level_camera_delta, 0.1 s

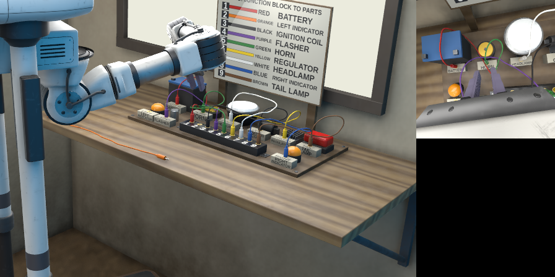R -4 593 2014, 27 88 40, 84 0 -55, 23. Base. Camera 727, 2 36 93, 100 -5 0

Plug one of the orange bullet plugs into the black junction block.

R492464483489486507505 B500500500
